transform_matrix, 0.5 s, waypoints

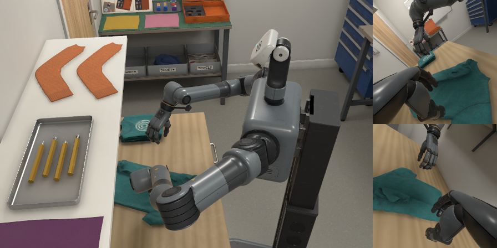R 510 -150 161, 5 -5 -100, 46 89 -2, 38, tips 17 20 123, 26 74 125, 6 74 124, -15 74 121. L 457 127 142, -1 -10 -100, -37 93 -9, 47, tips 17 -15 124, 26 -78 124, 6 -79 125, -15 -78 121. Base. Camera 49 1025 1273, 22 -74 -64, -96 -27 -2
right matrix: -0.887 0.459 0.046 0.510 0.457 0.888 -0.046 -0.150 -0.062 -0.020 -0.998 0.161; gripper: 0.038; thumb: 0.017 0.020 0.123; index: 0.026 0.074 0.125; middle: 0.006 0.074 0.124; ring: -0.015 0.074 0.121
left matrix: -0.930 -0.367 -0.005 0.457 -0.365 0.926 -0.098 0.127 0.041 -0.090 -0.995 0.142; gripper: 0.047; thumb: 0.017 -0.015 0.124; index: 0.026 -0.078 0.124; middle: 0.006 -0.079 0.125; ring: -0.015 -0.078 0.121
base: 0.000 0.000 0.000

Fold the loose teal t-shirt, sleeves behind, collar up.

right matrix: -0.870 0.492 -0.002 0.435 0.492 0.870 -0.003 -0.148 0.001 -0.004 -1.000 0.150; gripper: 0.037; thumb: 0.017 0.021 0.123; index: 0.026 0.073 0.125; middle: 0.006 0.073 0.124
left matrix: -0.886 -0.464 -0.005 0.563 -0.464 0.886 0.001 0.217 0.004 0.004 -1.000 0.145; index: 0.026 -0.079 0.124; middle: 0.006 -0.080 0.124
